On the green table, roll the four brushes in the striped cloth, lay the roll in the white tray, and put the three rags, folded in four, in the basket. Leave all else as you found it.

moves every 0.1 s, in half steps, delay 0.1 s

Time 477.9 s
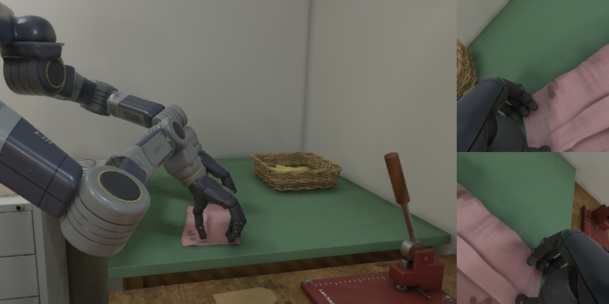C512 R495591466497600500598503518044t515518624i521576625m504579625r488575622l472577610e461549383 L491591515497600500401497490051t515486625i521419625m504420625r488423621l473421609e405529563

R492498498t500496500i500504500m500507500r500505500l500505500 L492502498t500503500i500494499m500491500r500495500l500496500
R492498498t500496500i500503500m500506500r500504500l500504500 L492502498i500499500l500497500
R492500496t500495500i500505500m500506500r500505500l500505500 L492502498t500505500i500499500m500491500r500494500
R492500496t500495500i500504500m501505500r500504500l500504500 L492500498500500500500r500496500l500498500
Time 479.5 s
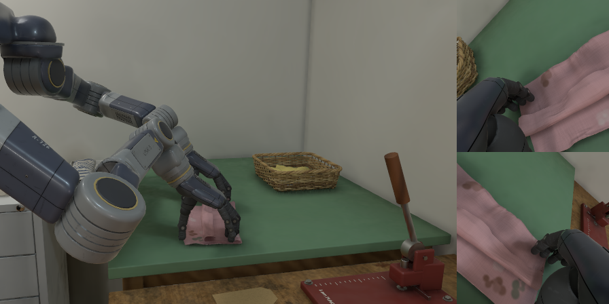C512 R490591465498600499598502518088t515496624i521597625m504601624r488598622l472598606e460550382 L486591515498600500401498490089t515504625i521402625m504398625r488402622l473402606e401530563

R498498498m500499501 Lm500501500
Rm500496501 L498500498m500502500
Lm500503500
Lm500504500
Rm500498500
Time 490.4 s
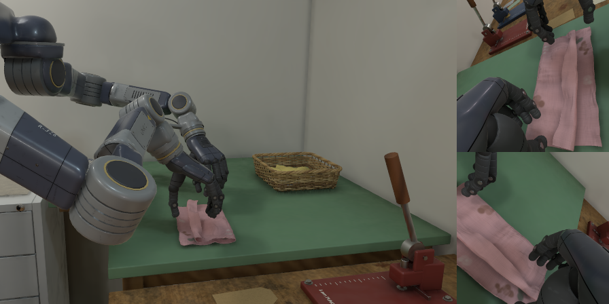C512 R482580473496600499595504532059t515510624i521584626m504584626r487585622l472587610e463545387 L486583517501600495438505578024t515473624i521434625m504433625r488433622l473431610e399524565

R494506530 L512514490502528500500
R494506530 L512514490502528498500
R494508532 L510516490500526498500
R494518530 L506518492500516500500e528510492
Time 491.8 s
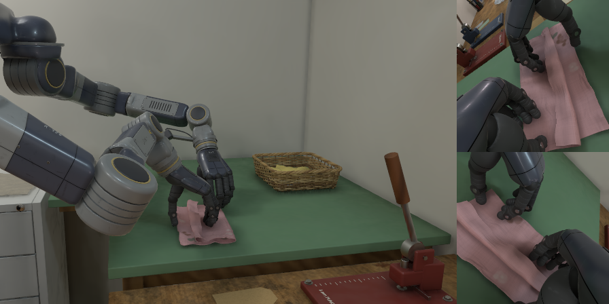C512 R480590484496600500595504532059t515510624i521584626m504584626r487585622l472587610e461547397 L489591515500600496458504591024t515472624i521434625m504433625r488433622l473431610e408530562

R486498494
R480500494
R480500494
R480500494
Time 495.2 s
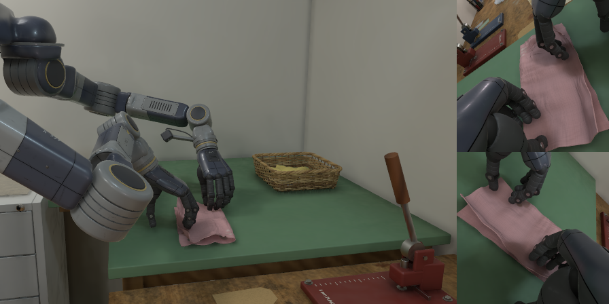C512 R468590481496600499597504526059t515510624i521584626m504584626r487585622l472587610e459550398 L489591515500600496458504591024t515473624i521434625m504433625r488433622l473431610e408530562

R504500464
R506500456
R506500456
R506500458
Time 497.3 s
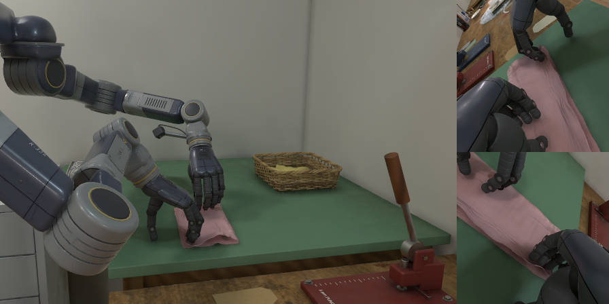C512 R472591464496600499597504526060t515509624i521584626m504584625r487585622l472587610e458553380 L483588503501600496471504596024t515473625i521434625m504433625r488433622l473431610e408528563

L464516480e480508502
L472514492e480506502
Ri500501499 L480508510
Rm500500501 L488502528
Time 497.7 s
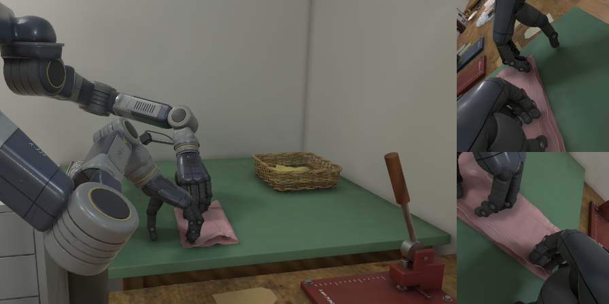C512 R472591464496600499597504526060t515509624i521584626m504584625r487585622l472587610e458553380 L476591499501600496471504596024t515472625i521434625m504433625r488433622l473431610e404529563

L490500538
Ri500500501m499500501 L492500538t500504500
L492500538
Rm499501500 L492500536t500505501e482496504
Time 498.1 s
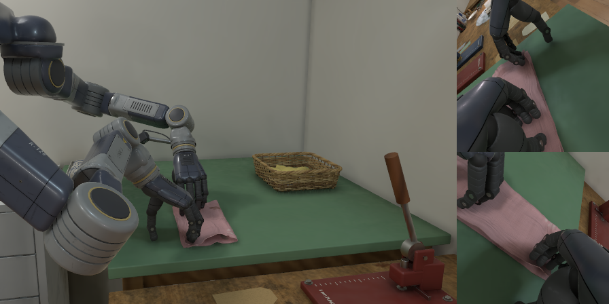C512 R472591464496600499597504526060t515509624i521585625m505584626r487585622l472587610e458553380 L473591506501600496471504596021t515469624i521434625m504433625r488433622l473431610e399530564

Ri500499500 L494502520t500506501
L498504506
Lt500507501
hold
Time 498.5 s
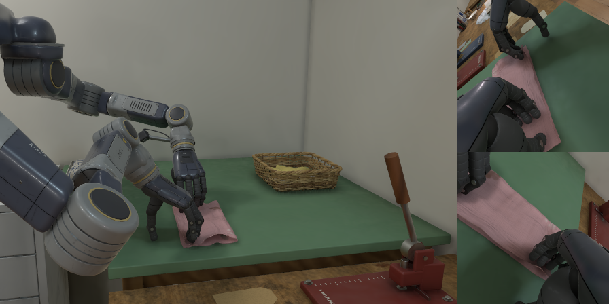C512 R472591464496600499597504526060t515509624i521584626m504584625r487585622l472587610e458553380 L472591511501600496471505596021t515469623i521434625m504433625r488433622l473431610e396530564

Lt500508502
hold
Lt500509502
Lt499510502
R500498498m499501500 L498500502t499514502i500497500m500497500r500497500l500497500
R500478496 L498482504t499515502
R500458492500498498500t500504500i500496500m500496500r500496500l500497500 L498460504t500515501i500496500m500496500r500496500l500496500
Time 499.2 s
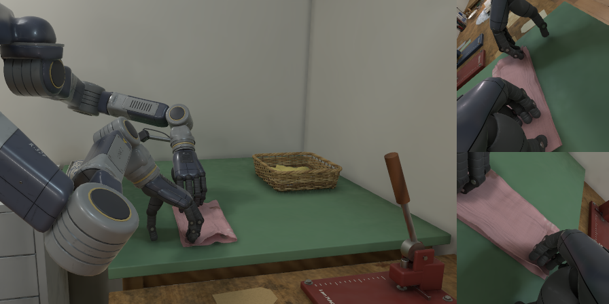C512 R472590463496600499597504526060t515509624i521584626m504585625r487585622l472587610e458553380 L472591511501600496471504596028t515476625i521432625m504432625r488432622l473430610e396530564

R504452484504490496500t500505500i500495500r500495500l500496500 L502448498t500511499i500489500m500490500r500490500l500489500
R512456472508482494500m501495500e500484450 L508448494t501509499i500485500m500485500r500487500l500485500e512472506
R516460466510478494500t500509499i500496499r500495500l500495500e496484436 L510452492t500505499r500488500e516470504
R518462466510478494500t500502500i500497500m500497500l500498500e490486434 L510456492
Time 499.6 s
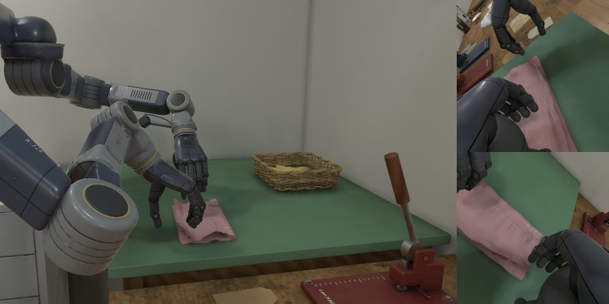C512 R474580460499600503594500535051t515514624i521580625m504580625r487580622l472583610e459551375 L474580511501600496471504596056t515490625i521420625m504419626r488420622l472416610e397525565

R534464458508478494500t500504500i500495500m500495500r500495500l500497500e484484428 L512466488502504500500
R550464448504476494500t500504500i500497500m500498500l500497500 L514476482502510500500
R558464442504476494500t501520497i500490499m500495499 L516482478502512500500
R554468446504478494500t500504500i500497500m500498500 L514484478502512500500
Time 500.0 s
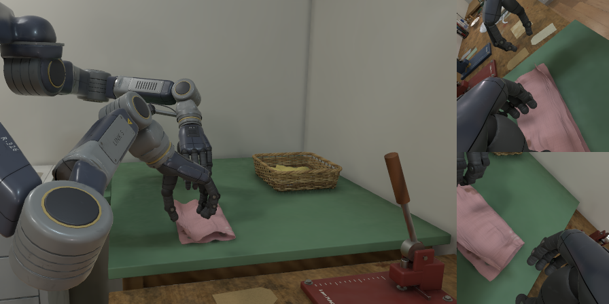C512 R483573450503600508586494550040t515520624i521575625m504576625r487575622l472578610e456547359 L477574508501600497476503597060t515491624i521416625m504416625r488416622l472413610e401520565

R534480466t500496500i500501500 L508488486
R510492488t499490501
R498498498500500500500t500494501
hold
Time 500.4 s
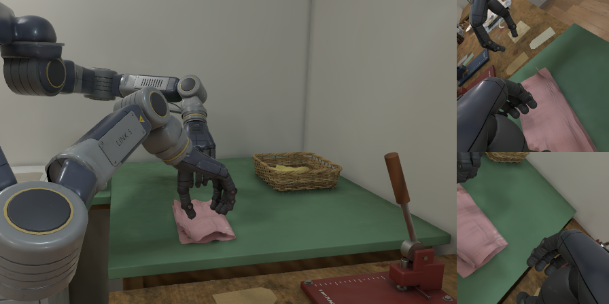C512 R490569445504599509582491557039t515520624i521574625m504574625r487575622l472577610e453544350 L479572506500600498480503598060t515491624i521416625m504416625r488416622l472413610e406519565

hold
L498500498502500500500
hold
hold
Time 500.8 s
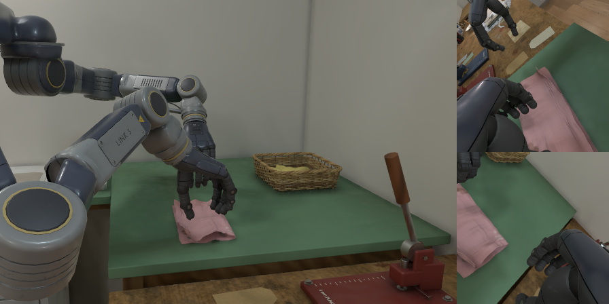C512 R490569445504599509582491557040t515519625i521574625m504574625r487575622l472577610e453544350 L479572506500600498480502598060t515491624i521416625m504416625r488416622l472413610e406519565

hold
R498500498
L498498498
R498500498
hold
R490508512498504502500t500495500i500505500m500505500r500505500l500504500
R480520534494514504500
R474530552492520506500e536504568
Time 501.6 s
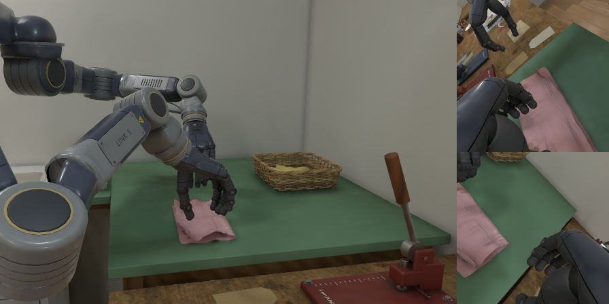C512 R488571447503600508584493555044t515517625i521576625m504577625r487577622l472580610e455545355 L478572506500600498480502598060t515491624i521416625m504416625r488416622l472413610e406519565

R470534558492520508500e536502576
R470534556492522508500
R470532554492522506500
R474532544492518504500
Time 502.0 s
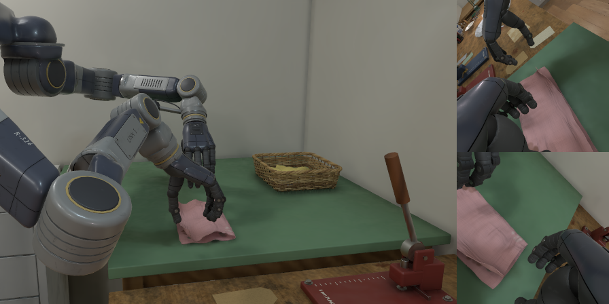C512 R483577457499600502591500542049t515515625i521579625m504579625r487580622l472581610e460546368 L479572506500600498480502598060t515491624i521416625m504416625r488416622l472413610e406519565

R482534526496514502500
R488534514500510500500
R490534508500508500500
R484526504500506500500e496508510
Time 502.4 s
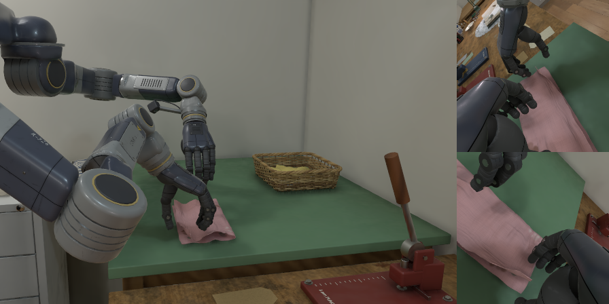C512 R479586464497600499595503531049t515515625i521579625m504579625r487580622l472581610e460550380 L478572506500600498480502598060t515491624i521416625m504416625r488416622l472413610e406519565

R478512500
R476502494
R474500492
R478504492
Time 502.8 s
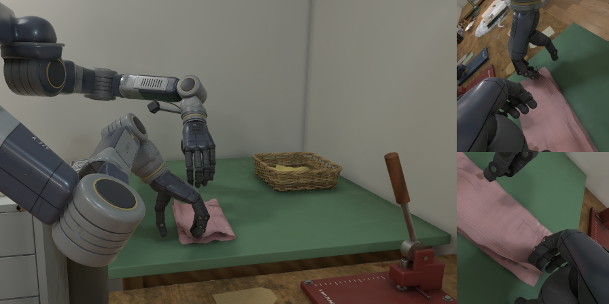C512 R474589464497600499596504529049t515515625i521579625m504579625r487580622l472581610e459551380 L478572506500600498480502598060t515491624i521416625m504416625r488416622l472413610e406519565

R482512494
R488514496
hold
R496488496
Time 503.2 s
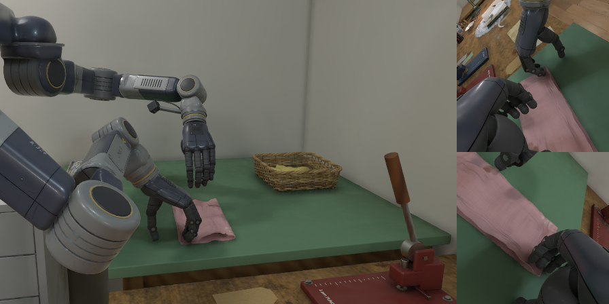C512 R471591464497600499596503529049t515515625i521579625m504579625r487580622l472581610e458552379 L478572506500600498480502598060t515491624i521416625m504416625r488416622l472413610e406519565

R494464494
R494458494e512482504
R496476496
hold
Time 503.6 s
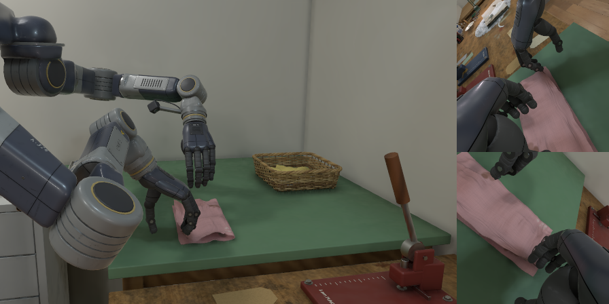C512 R471585463497600499596503529049t515515625i521579625m504579625r487580622l472581610e460550380 L479572506500600498480502598060t515491624i521416625m504416625r488416622l472413610e406519565

hold
R520480468506488496500t500505500i500496500m500496500r500496500l500498500 L502506490
R542460440510474494500t500507499i500498500m500499500r500495500l500496500 L508512480
R550452426512468492500t501519497i500492499m500495499e477478382 L510514474
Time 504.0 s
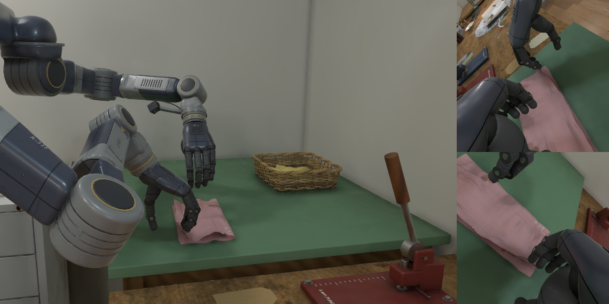C512 R472583461498600500594502533048t515515625i521578625m504579625r487579622l472581610e460550376 L479573506501600498480502598060t515491624i521416625m504416625r488416622l472413610e407519565

R550454428510468492500t500504499i500499500m500499499 L510516474
R544464438508474494500t501514497i500492499m500494499 L512520474
R540474450504480494500t499491502i500501501m500499501 L514524470e530508490
R538480456502484496500 L514526466e532508488
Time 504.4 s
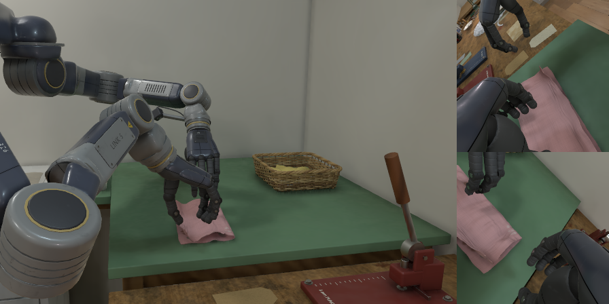C512 R484574446502600508585494553031t515527623i521573625m504575624r487575622l472577610e454545353 L482577501500600498480502598060t515491624i521416625m504416625r488416622l472413610e412522563

R536482458502486496500 L514522468e528512488
R522488472502492498500t500496500 L508514480e518508492
hold
R498498500 L498498500
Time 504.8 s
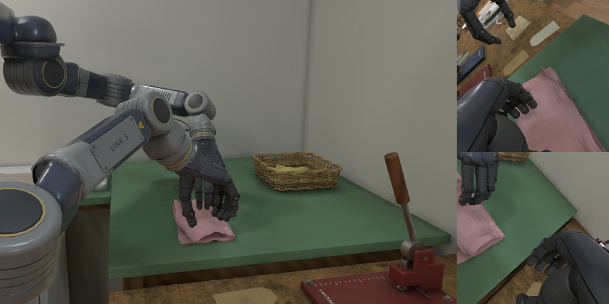C512 R491570439503599509579491561039t514519625i521574625m504574626r487575622l472577610e449542344 L485582495500600498480502598060t515491624i521416625m504416625r488416622l472413610e417523561

hold
hold
hold
L504522492
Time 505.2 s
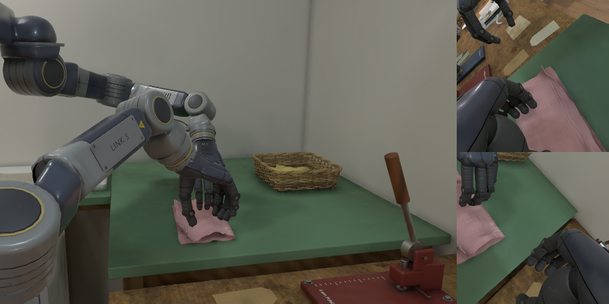C512 R491570439503599509579492561040t515519624i521574625m504574626r487575622l472577610e449542344 L485582495500600498480502598060t515491624i521416625m504416625r488416622l472413610e417523561

L510542486500498500500
L506542488
L500530494
L498520498e504508496
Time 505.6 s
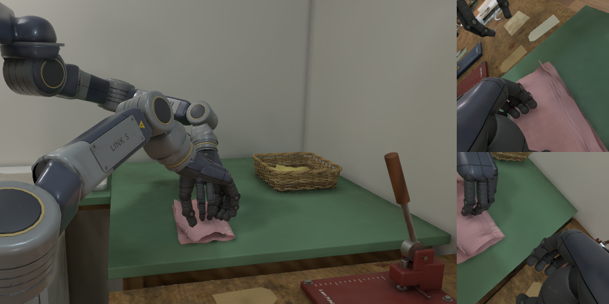C512 R491570439503600509579492561040t515519624i521574625m504574626r487575622l472577610e449542344 L487589493500600498479502598060t515491624i521416625m504416625r488416622l472413610e419528559

L498516500e504502498
Le502504498
L498506500t500499500
hold
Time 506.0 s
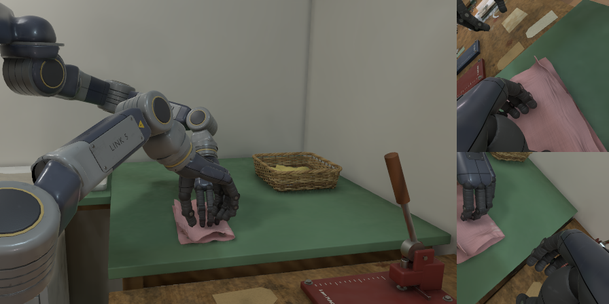C512 R491570439503599509579491561040t515519624i521574625m504574626r487575622l472577610e449542344 L486591493501600499479501598060t515491624i521416625m504416625r488416622l472413610e419528559

hold
Lt500494500i500504500m500504500r500504500l500503500
Lt500487500i500512500m500512500r500512500l500511500
Li500512500r500512500
Lt500488500i500512500m500512500r500512500l500509499
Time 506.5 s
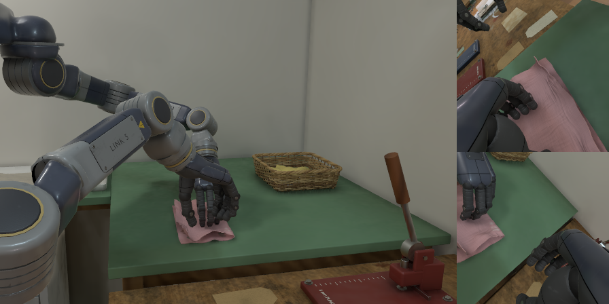C512 R491570439503599509579492561040t515519624i521574625m504574626r487575622l472577610e449542344 L487591493501600499479501598050t515487624i521423626m504422625r488423622l472421610e419528559

Lt500489500i500511500m500511500r500506500l500510500
Lt501490500i500505500m500505500r500506500l500504500
Lt501489500i500505500m500505500r500505500l500505500
Lt502487497i500509498m500504499r500508500l500508500
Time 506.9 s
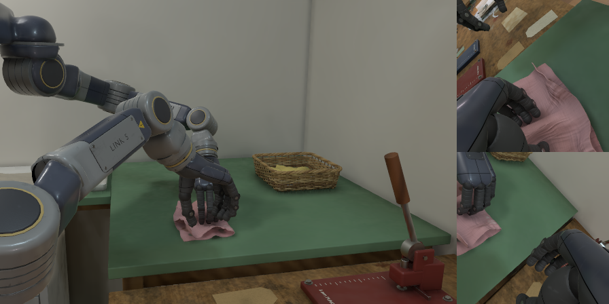C512 R491570439503599509579492561040t515519624i521574625m504574626r487575622l472577610e449542344 L487591493500600499479501598031t514479625i521433626m504433625r488432622l472430610e419528559

Lt503473491i499517495m500509497r500507500l500509500
Lt504464485i499522492m500512496r500507500l500508500
Lt503476490i499515495l500505500
Lt501487495i499510497m500505499r500504500l500504500
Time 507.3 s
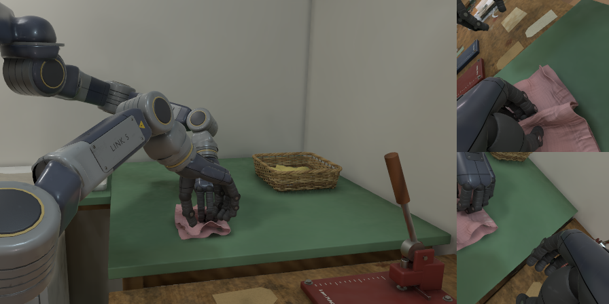C512 R491570439503600509579492561040t515519624i521574625m504574626r487575622l472577610e449542344 L487592493500600498479502598000t517459620i521444623m504443623r488441622l472439609e419529559

Lt500493498i499509498m500503500r500504500l500504500
Lt502483493i499515495m500506499r500504500l500504500
Lt503477489i500518493m501508498r500504499l500504500
Lt503474487i500519492m501509497r500504499l501503500
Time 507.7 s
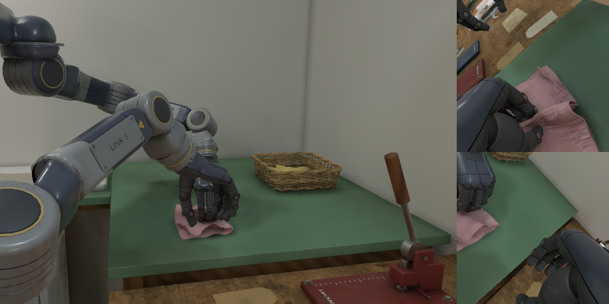C512 R491570439503599509579492561040t515519624i521574625m504574626r487575622l472577610e449542344 L486592493500600498479502598000t516459621i520445624m504445624r488446622l472444610e419529559

Li498520491m501509496r500504500l501503500
Lt502474487m500508497l500503500
Li500522491m500508497r500502500
Lt504474486i500523490r500502500l500502500
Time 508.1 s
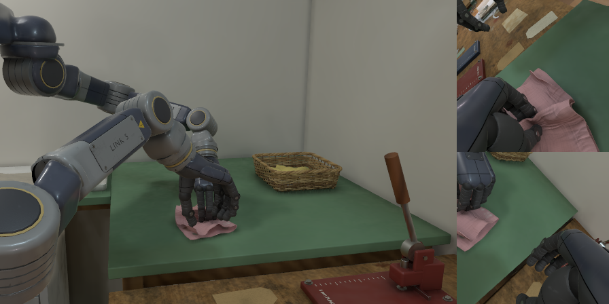C512 R491570439503599509579492561040t515519624i521574625m504574626r487575622l472577610e449542344 L487591493501600498479502598000t515458621i520444625m504448623r487450622l472448610e419529559

Lt504473485i499524490m501509496r500502500l500502500
Lt504472485m501509496r500502500l500502500
L498498500
L498484500t504471485i499524489m501509496
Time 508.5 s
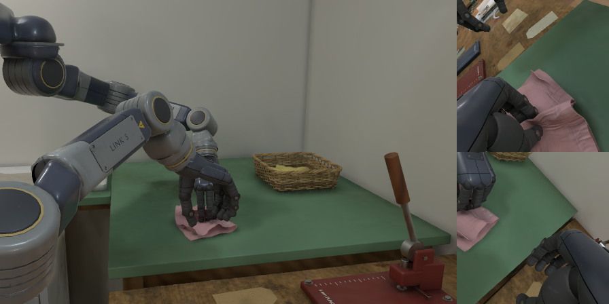C512 R491570439503599509579492561040t515519624i521574625m504574626r487575622l472577610e449542344 L487591493500600498479502598000t516458621i520445626m504449624r487452622l472450610e419529559

L498462500t504470484i499525489m502509496
L498440500m502510496e502468508
L496434500t504469483i498526488m501510495e502464508
L496438498m500511494e506466504
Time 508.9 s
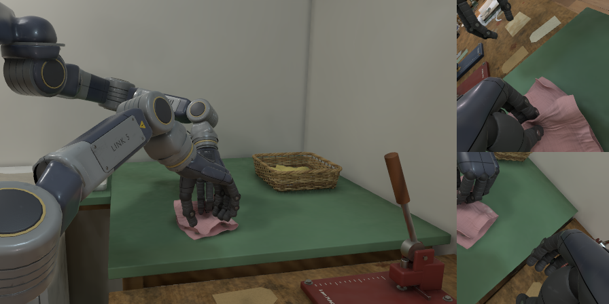C512 R491570439503600509579492561040t515519624i521574625m504574626r487575622l472577610e449542344 L487584493500600498479502598000t516459622i521446626m505449625r487453622l472451610e419525560

L498440498t504468483e504468504
L500442498e506470502
L498442500e504472502
L498442498m497511494e504470502
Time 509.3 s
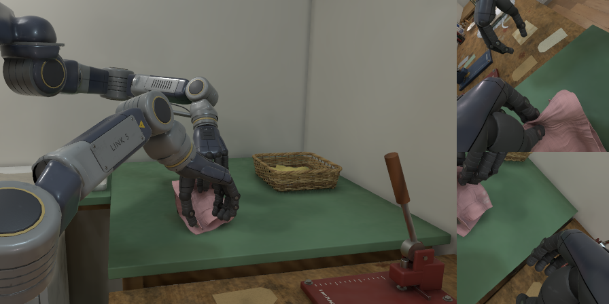C512 R491570439503600509579492561040t515519624i521574625m504574626r487575622l472577610e449542344 L486571493500600498479502598000t518459622i522446627m508449625r487453622l472451610e419518562

L498442500
L498442498
L498456498t502468482m499511494
L498480498i497527488
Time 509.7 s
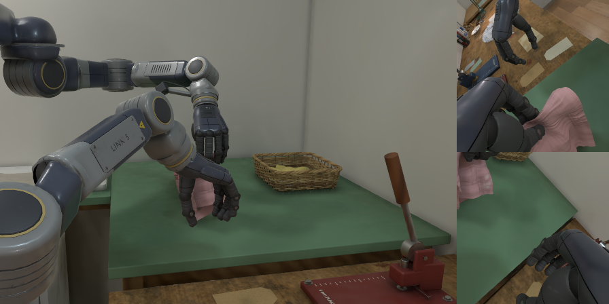C512 R491570439503600509579492561040t515519624i521574625m504574626r487575622l472577610e450543344 L486557493501600498479502598000t518459623i521445627m506450625r487453622l472451610e420511562

hold
hold
L498498500t503466481i497527487m499511494
hold
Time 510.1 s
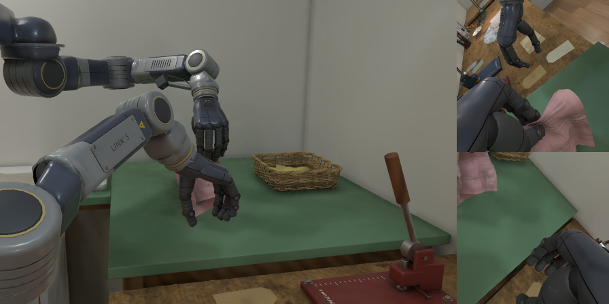C512 R491570439503600509579492561040t515519624i521574625m504574626r487575622l472577610e450543344 L486556493500600498479502598000t518459623i522446627m506451625r487453622l472451610e420511562

hold
hold
hold
L502490514500484500500
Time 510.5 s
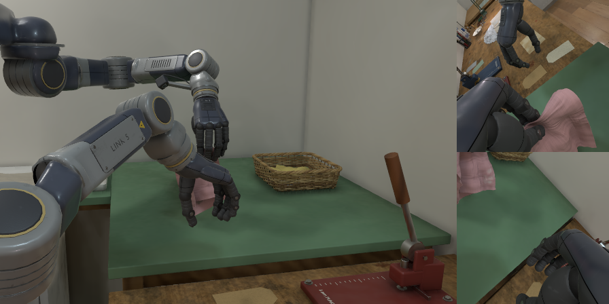C512 R491570439503600509579492561040t515519624i521574625m504574626r487575622l472577610e449543344 L486556493500600498479502598000t518459623i521446627m506451625r487453622l472451610e420511562

L504480530500468500500e464480514
L504476538498464498500e458472514
L504476538498464498500e460480512
L504476536500462500500e462480510
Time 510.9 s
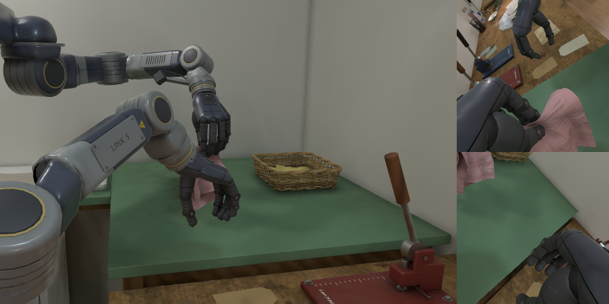C512 R491570439503599509579492561040t515519624i521574625m504574626r487575622l472577610e449542344 L488552499501600497458503591000t518459623i521446627m506451625r487453622l472451610e411506565

L506476536500462500500e468476506
L506476536500462500500e468470504
L506476536500462498500e466474504
L510482542500464498500e470474502
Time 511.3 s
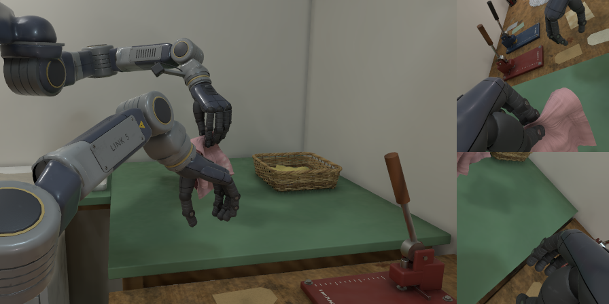C512 R491570439503600509579492561040t515519624i521574625m504574626r487575622l472577610e449542344 L489547507502600498437503577000t518459623i521446627m506451625r487453622l472451610e405502566

L514484548498466498500
L518488550498466498500
L518488550500466496500
L518488550500464496500e480476498
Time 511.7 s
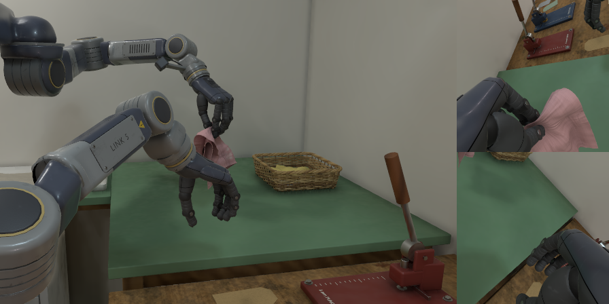C512 R491570439503600509579492561040t515519624i521574625m504574626r487575622l472577610e449542344 L492544517504600497418505558000t518459623i521446627m506451625r487453622l472451610e399497566

L518486550500464498500e486472496
L518486550500466498500e490474496
L518486550500466496500e492488498
L516488550498466496500e496500500
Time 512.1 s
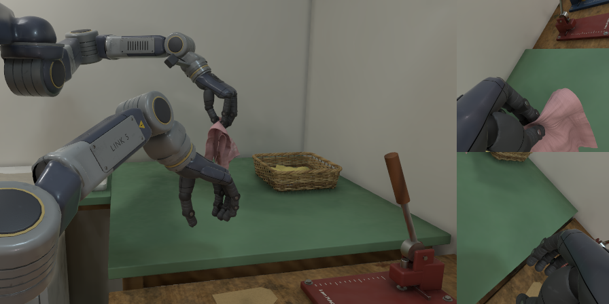C512 R491570439503599509579492561040t515519624i521574625m504574626r487575622l472577610e449542344 L497541530507600498405507531000t518459623i521446627m506451625r487453622l472451610e395492565

L518488550498466496500e500500500
L526488554500466496500e510510502
L532490558502466496500e520508500
L536492562502466496500e522498498
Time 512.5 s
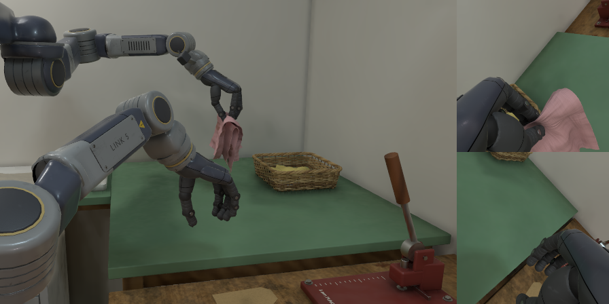C512 R491570439503600509579492561040t515519624i521574625m504574626r487575622l472577610e449542344 L501539540510600499401510509000t518459623i521446627m506451625r487453622l472451610e395493565

L538490562502466494500
L536490562500466494500e528504498
L538490560500468494500e536512498
L554492554504472488500
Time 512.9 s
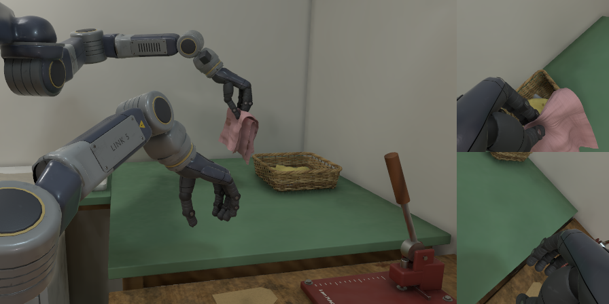C512 R491570439503600509579492561040t515519624i521574625m504574626r487575622l472577610e449542344 L510538555513599502402513483000t518459623i521446627m506451625r487453622l472451610e400493565

L568494548508478480500
L576496544508482478500
L576498546508482478500
L576498552510482476500e552516486
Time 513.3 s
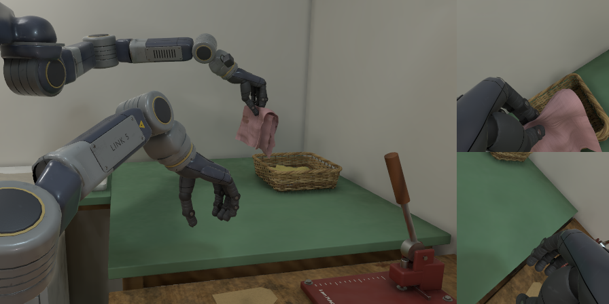C512 R491570439503600509579492561040t515519624i521574625m504574626r487575622l472577610e449542344 L526536568525596509410527465000t518459623i521446627m506451625r487453622l472451610e412497563

L574500558512484474500
L572500560514484472500
L572504558514484472500
L572510546514486474500
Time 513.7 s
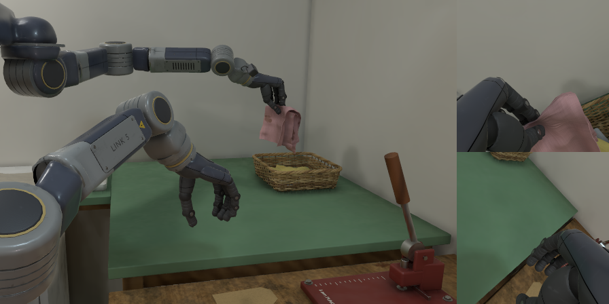C512 R491570439503600509579492561040t515519624i521574625m504574626r487575622l472577610e449543344 L541537580538590520420543458000t518459623i521446627m506451625r487453622l472451610e421501561

Re500498500 L570516534514488476500e568546464
Re500498502 L570518526516488476500e572548454
L564518522514490478500
L538512512510494486500
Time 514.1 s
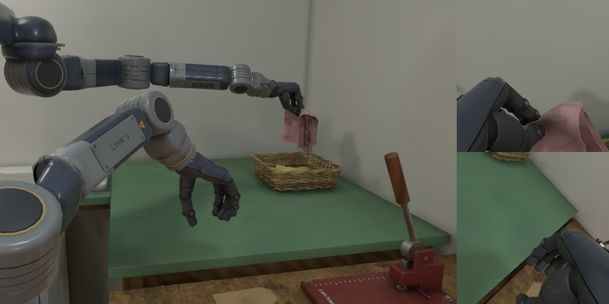C512 R491570439503600509579492561040t515519624i521574625m504574626r487575622l472577610e449542344 L557540590550580533433560456000t518459623i521446627m506451625r487453622l472451610e435511554

L512504502
L498496498
hold
hold
